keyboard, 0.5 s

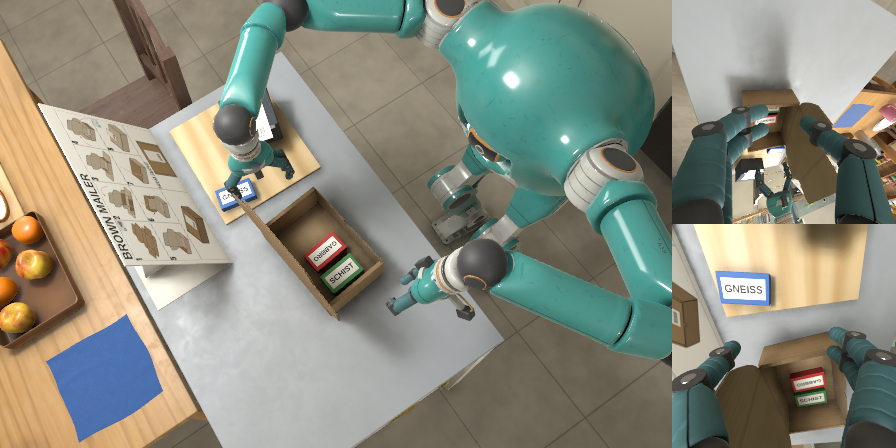R -250 1110 528, 0 100 -1, 89 0 46, 98, tips 0 -58 146, 12 57 147, -12 57 147. L 33 1027 259, -47 88 4, -65 -31 -70, 34, tips 0 26 145, 12 -25 146, -12 -25 146. Base. Camera 2018, -8 93 36, 100 8 0

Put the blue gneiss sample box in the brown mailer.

R> a83 f10 w19 e5 z2 L> x1
